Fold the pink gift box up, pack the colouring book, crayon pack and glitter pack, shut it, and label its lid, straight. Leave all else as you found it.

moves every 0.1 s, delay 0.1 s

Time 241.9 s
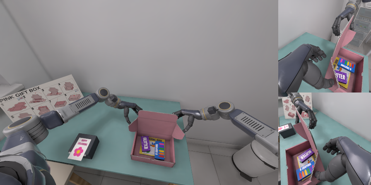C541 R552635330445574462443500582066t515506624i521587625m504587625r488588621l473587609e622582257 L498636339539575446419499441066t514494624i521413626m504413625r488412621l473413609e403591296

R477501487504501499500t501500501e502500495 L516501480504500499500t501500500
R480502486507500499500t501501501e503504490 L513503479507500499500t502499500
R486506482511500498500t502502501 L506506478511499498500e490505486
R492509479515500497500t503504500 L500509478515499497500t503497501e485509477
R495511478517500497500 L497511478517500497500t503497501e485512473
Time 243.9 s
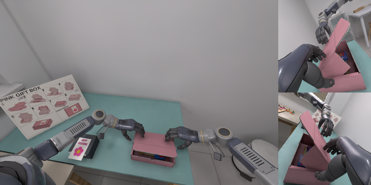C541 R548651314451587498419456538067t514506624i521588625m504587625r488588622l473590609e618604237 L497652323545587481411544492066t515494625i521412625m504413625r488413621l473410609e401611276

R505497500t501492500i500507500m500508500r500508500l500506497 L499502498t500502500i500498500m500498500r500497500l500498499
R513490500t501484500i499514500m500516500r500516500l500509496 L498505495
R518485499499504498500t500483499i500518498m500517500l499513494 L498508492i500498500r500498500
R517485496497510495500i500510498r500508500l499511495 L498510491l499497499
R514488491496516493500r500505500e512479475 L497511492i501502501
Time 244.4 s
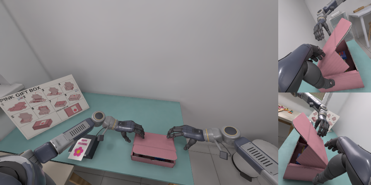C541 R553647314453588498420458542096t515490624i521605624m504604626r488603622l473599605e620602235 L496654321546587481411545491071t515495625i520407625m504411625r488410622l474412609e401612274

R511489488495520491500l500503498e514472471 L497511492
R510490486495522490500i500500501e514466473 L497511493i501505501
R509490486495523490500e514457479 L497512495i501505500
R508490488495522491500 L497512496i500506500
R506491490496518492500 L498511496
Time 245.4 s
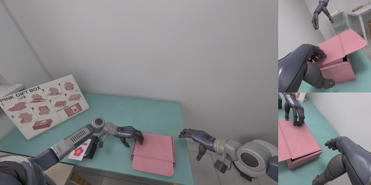C541 R563640305479598506452484586096t515488623i521606624m504606625r488607622l473602604e630565222 L495662318546587481411545491071t515496625i521413625m504407625r488410622l473410609e402615269

Lm500507500
hold
Lm501508500
hold
Lm501509500
Lm501509500
R498500498499500499500 Lm501509500
R492501496498503498500e501501507 Lm500509500e500499503
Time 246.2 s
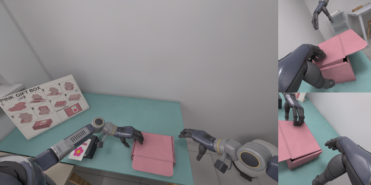C541 R563640305479598506452484586096t515488623i521606624m504606625r488607622l473602603e630565222 L495662317546587481411545491071t515496625i521411625m504409625r488410622l473410609e402615269

R483502495498505497500e501515504 L499502499m500509500
R479501495499506497500
R480501496499507497500l499502499
R481502496499508496500
R476503495498509495500
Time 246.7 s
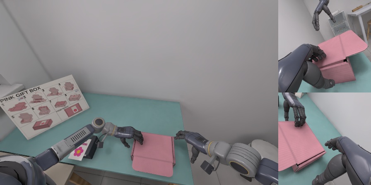C541 R555641303484599505459489590096t515488623i521606624m504606625r488607622l473603603e629577223 L495663317546587481411545492070t515496625i521411625m504411626r488410622l473410609e402615269

R462505494497512494500
R450507495497515493500e463571554
R446510498497515493500e450566564 Lm500506499
R448514499497513494500e443554556
R455519498498509495500
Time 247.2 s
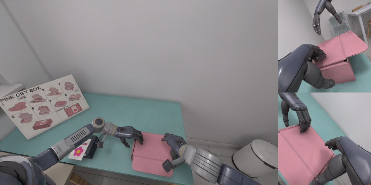C541 R534644301495600502480497598096t515488623i521606624m504606625r488607622l472604602e613610242 L495662317546587481411545492069t515496625i521411625m504412625r488410622l473410609e402615269

R467523496500506496500 Lm499505500
R482526494503503498500
R494528494508501498500e505496503 Lm499505500
R500524496516500497500e511490505 Lm499504500
R502519500521499496500e508493504
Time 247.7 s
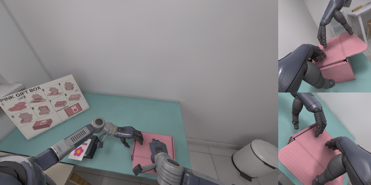C541 R520657299502600506491494599096t515488623i521606624m504606625r488607622l472604602e598621253 L495662317546587481411545492069t515496625i521411625m504412625r488410622l473410609e402615269

R502516505523499496500e503497504
R503513509521500497500t500502501 Lm500502500
R502508507513500498500t500503501 Lm500502500
R502503501t500505502 Lm500502500
R502499493501500500500t501508503 Lm500501500
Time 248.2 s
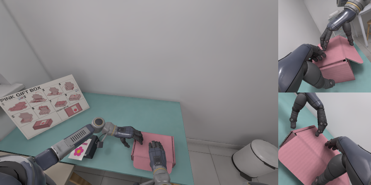C541 R520663303507592538489462592096t515482621i521606624m504606625r488607622l472604602e599620255 L495662318546587481411545492069t515496625i521411625m504412625r488410622l473410609e402615270

R501496487500501500500t501508503
R499494483500501500500t501507502
R498491482500501500500 L498498501
R499487483500502501500 L492488505m500500501
R500483485500503501500t500499500 L488478512500501502500e491485512
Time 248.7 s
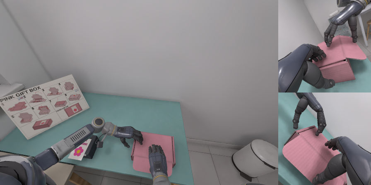C541 R519660295507592538490463592096t515492624i521606624m504606625r488607622l472604602e597621254 L494662318545587481411545492069t515496625i521411625m504413625r488410622l473410609e402615269

R500481488500503501500t500497499 L495477523499503505500m500498500e496478531
R500479491500503501500t500496499 L506480533498505508500e508475549
R502478495499503501500 L517484539498507510500e521473559
R502481497499503501500 L525489540498507511500e532473561
R502489498 L533497532498507511500e541478554
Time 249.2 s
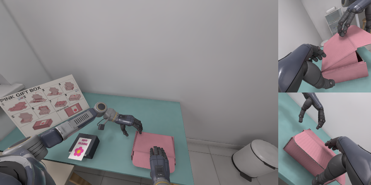C541 R520650290507593537496463593096t515488623i521606624m504606625r488607622l472604602e595623252 L494652332534591476406534497070t515496625i521411625m504411625r488410622l473410609e404604288

L540504522498506510500e548484545
L546511514498506509500e554489536
L547517507499505508500e556494528
L542521501500504507500e551499517
L534523496500503505500e541504507
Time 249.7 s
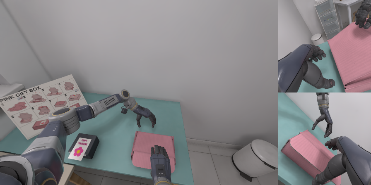C541 R520647289507593536498464593096t515488623i521606624m504606625r488607622l472604602e594624251 L515656343514594468402517508070t515496625i521411625m504411625r488410622l473410609e430595311

L523525490e527509501
L514523488e514511497
R499499499 L506513492e506507497
hold
hold
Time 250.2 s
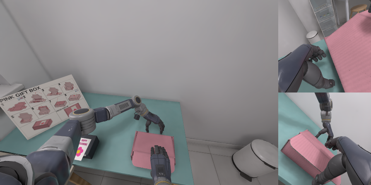C541 R520647289507593536498464593096t515488623i521606624m504606625r488607622l472604602e594624251 L526667340508594468401512510070t515496625i521411625m504411625r488410622l473410609e443599313

L499500499
hold
hold
R499499499 L500498498
hold
hold
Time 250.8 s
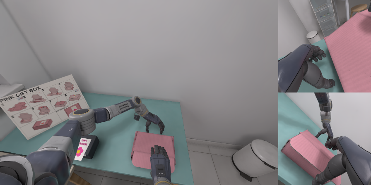C541 R519647289507593536498464593096t515488623i521606624m504606625r488607622l472604602e593624251 L526667340509594468401512510070t515496625i521411625m504411625r488410622l473410609e443599312

R500500504493500501500 L499500496
R501501509486499503500 L498501493
R501501510483499504500 L497502492
R501500511485499503500 L497502493
R501499515 L499501495
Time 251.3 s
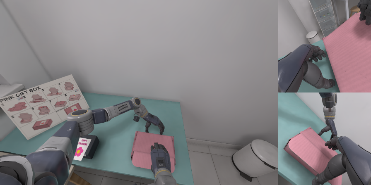C541 R520648292503598520498480598096t515488623i521606624m504606625r488607622l472604602e593626247 L526668338509594468401512510070t515496625i521411625m504411625r488410622l473410609e441600312

R502500519500500500500
R502500520505498499500 L500499499500499500500
R501499521508495498500
R498499520512489495500t499507503
R494501516515483493500t499505502
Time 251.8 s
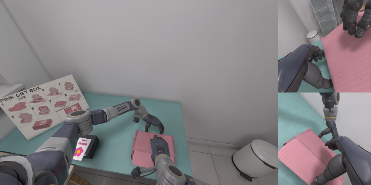C541 R520648302503598519494482598096t516484622i521606624m504606625r488607622l472604602e593626247 L525668337509594468401512509070t514495625i521411625m504411625r488410622l473410609e440600311

R492503511514479491500t499504501
R490505507510477490500t499504501 Lt502500499
R489507504506476490500
R489510501503475490500
R490513498499475490500t500503501 Lt502501500
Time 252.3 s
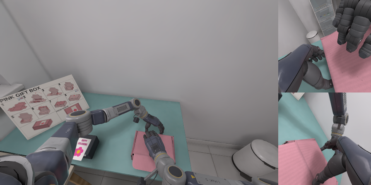C541 R516649309507591540454468582096t515488623i521606624m504606625r488607622l472604602e603614256 L525668337509594468401512509070t514495624i521411625m504411625r488410622l473410609e440600311

R491515496495479492500 Li500499500
R494512495488492499500
R496508495483505505500
R496505495480511506500t501501500 Lt502500501
R496504495479512506500t503500500
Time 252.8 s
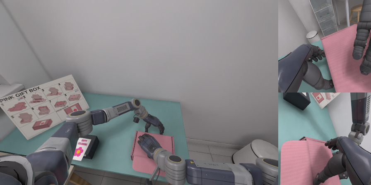C541 R512656307504596527433483572096t513490623i521606624m504606625r488607622l472604602e606605266 L525668337509594468401513510071t515496624i521410625m504411625r488410622l473410609e440600311

R497505497478509505500t502499500
R498505498478506504500t501498500 Lt501500500i500501500
R498502499486503502500e499493510
L499500499
hold
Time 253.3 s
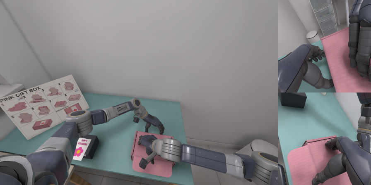C541 R510657305498600491445506583096t516489623i521606624m503607625r488607622l472604602e603604271 L525668337509594468401512510070t515496625i521411625m504411625r488410622l473410609e440600311

hold
R500494497 Lt501500500
R500485497m502499501
R500478497500501500500
R501478495501502500500m500499500e502492505
